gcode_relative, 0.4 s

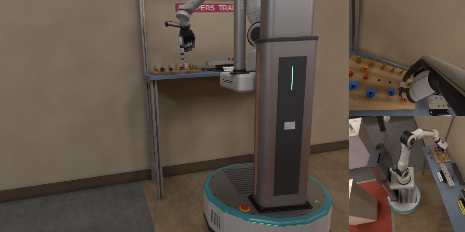R 553 334 963, 3 -1 -100, 98 -20 3, 7, tips 30 43 177, 30 88 178, 8 57 91, -14 53 83, -30 53 78. Base. Camera -1203 552 934, 97 -7 -21, -9 -100 -5

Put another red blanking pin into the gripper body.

G91 G1 X3.0 Y94.6 Z-7.5 A-0.4 B-0.3 C5.2 S7.6
